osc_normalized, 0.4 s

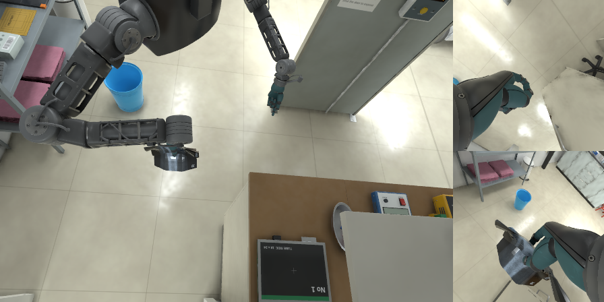R 313 -303 1035, 28 -18 -94, -79 52 -33, 0, tips 15 40 123, 21 60 124, 2 47 125, -12 49 121. L 398 269 810, 49 -77 -41, 24 -33 91, 0, tips 33 -78 94, 29 -110 121, 6 -40 64, -10 -37 59. Base. Camera 620 -544 1910, -19 39 -90, 71 69 15

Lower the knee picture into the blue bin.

[0.000, 0.000, 0.000, 0.000, 0.000, 0.000, 0.99, 0.000, 0.000, 0.000, 0.000, 0.000, 0.000, 0.000, 0.000, 0.000, 0.000, 0.000, 0.000, 0.000, 0.000, 0.000, 0.000, 0.000, 0.000, 1.00, 0.000, 0.000, 0.000, 0.000, 0.000, 0.000, 0.000, 0.000, 0.000, 0.000, 0.000, 0.000, -0.461, 0.507, -0.412]
